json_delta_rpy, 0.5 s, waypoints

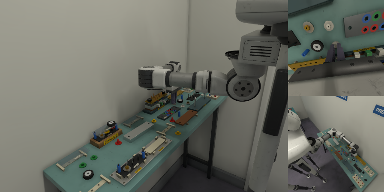R 673 -262 822, 0 0 -100, 1 100 0, 9. Base. Camera 85 733 1347, 59 -71 -39, -78 -62 -5

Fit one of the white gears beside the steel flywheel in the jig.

{"arm": {"position": {"x": -13.2, "y": 46.6, "z": 66.4}, "rotation": {"roll": 0.0, "pitch": -0.2, "yaw": -7.1}, "grip": 0.00}, "base": {"forward": -0.1, "left": -0.2, "turn_left": 0.0}}
